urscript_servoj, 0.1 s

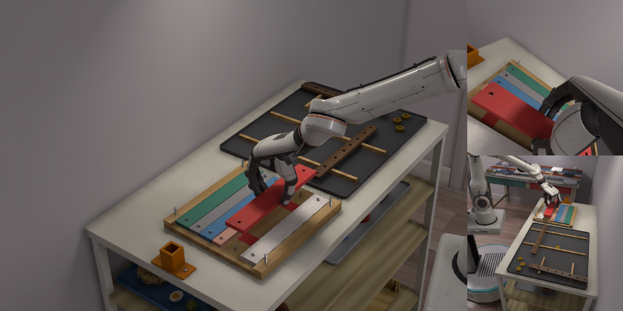R joints -9 -5 122 -43 38 43, 584 37 92, 2 -1 -100, 94 -33 2, 51, tips 21 31 176, 33 103 178, 9 104 178, -14 61 79, -31 60 72. Torso joints 378. Base. Camera 121 1349 1132, 33 -77 -55, -93 -37 -4
servoj([-0.1624, -0.0859, 2.1353, -0.7555, 0.6575, 0.7449])
rq_move(159)
set_thumb([0.021, 0.031, 0.176])
set_index([0.033, 0.103, 0.178])
set_middle([0.009, 0.104, 0.178])
set_ring([-0.014, 0.061, 0.079])
set_little([-0.031, 0.060, 0.072])
set_torso([0.378])
set_base([0.000, 0.000, 0.0000])

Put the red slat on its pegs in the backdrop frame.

servoj([-0.1963, -0.0626, 2.1361, -0.7826, 0.6487, 0.8096])
rq_move(187)
set_thumb([0.022, 0.044, 0.174])
set_index([0.033, 0.097, 0.177])
set_middle([0.009, 0.098, 0.176])
set_ring([-0.014, 0.062, 0.079])
set_base([0.000, 0.000, 0.0001])
